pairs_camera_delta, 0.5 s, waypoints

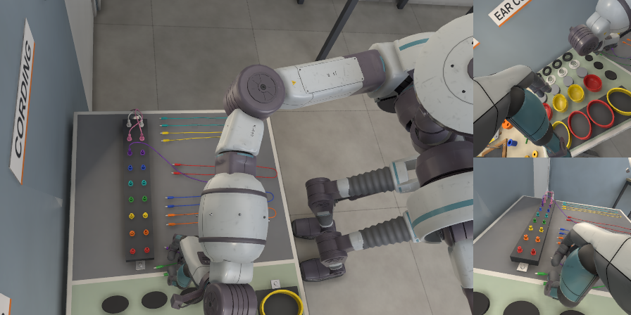R -161 261 1020, -58 38 72, -1 -89 46, 2, tips 24 42 133, 27 75 135, 8 54 93. L 217 433 757, -19 45 87, 98 -1 22, 119, tips 21 14 152, 30 -130 154, 6 -130 154. Base. Camera 1068, 19 -45 -87

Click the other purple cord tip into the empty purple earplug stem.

R: position x=-26 y=+8 z=+13 rotation rx=-0.1 ry=+0.2 rz=+0.4 grip=-1 thumb thumb_x=+0 thumb_y=-1 thumb_z=+0 index index_x=+0 index_y=+0 index_z=+0 middle middle_x=+0 middle_y=+0 middle_z=+0 | L: position x=+0 y=+0 z=+0 | base forward=+0 left=+0 turn_left=+0.0
